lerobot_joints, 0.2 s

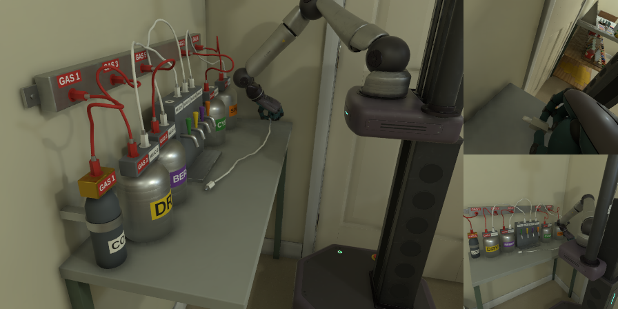R joints 46 68 35 86 117 -82 15, 420 -285 40, 4 -31 -95, -99 -13 0, 5, tips 18 33 107, 19 60 108, 6 45 62, -10 43 56, -22 42 51. Torso joints 698. Base. Camera 250 1084 508, 22 -88 -41, -97 -24 0
{"j1.pos": 46.3, "j2.pos": 67.6, "j3.pos": 34.9, "j4.pos": 85.5, "j5.pos": 116.8, "j6.pos": -82.4, "j7.pos": 14.7, "grip.pos": 5, "thumb_x.pos": 17.8, "thumb_y.pos": 32.6, "thumb_z.pos": 106.5, "index_x.pos": 18.6, "index_y.pos": 59.8, "index_z.pos": 108.0, "middle_x.pos": 6.2, "middle_y.pos": 45.0, "middle_z.pos": 62.5, "ring_x.pos": -10.0, "ring_y.pos": 42.9, "ring_z.pos": 56.0, "little_x.pos": -21.9, "little_y.pos": 42.1, "little_z.pos": 50.8, "t1.pos": 698.4, "forward.pos": 0.0, "left.pos": 0.0, "turn_left.pos": 0.0}

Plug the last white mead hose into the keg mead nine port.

{"j1.pos": 48.9, "j2.pos": 63.2, "j3.pos": 37.7, "j4.pos": 87.7, "j5.pos": 120.6, "j6.pos": -83.5, "j7.pos": 13.4, "grip.pos": 0, "thumb_x.pos": 18.8, "thumb_y.pos": 41.6, "thumb_z.pos": 101.5, "index_x.pos": 20.6, "index_y.pos": 49.8, "index_z.pos": 103.0, "middle_x.pos": 6.2, "middle_y.pos": 44.7, "middle_z.pos": 63.1, "ring_x.pos": -10.1, "ring_y.pos": 43.1, "ring_z.pos": 55.8, "little_x.pos": -21.4, "little_y.pos": 41.8, "little_z.pos": 50.2, "t1.pos": 698.5, "forward.pos": 0.0, "left.pos": 0.0, "turn_left.pos": 0.0}
